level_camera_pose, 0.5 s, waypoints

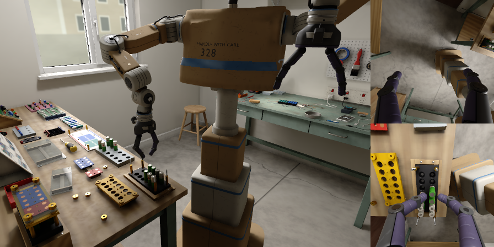R -154 455 828, 0 100 0, 74 0 68, 21, tips 0 -19 146, 0 19 146. L 312 129 582, 0 100 0, -90 0 43, 126, tips 0 75 146, 0 -74 147. Base. Camera 1371, 0 36 93, 100 0 0
R461614457500600500574500568021t500500500i500500500 L578532396500600500410500543126t500500500i500500500 B500500500

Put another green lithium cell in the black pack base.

R429611492500600500595500532023i500501500
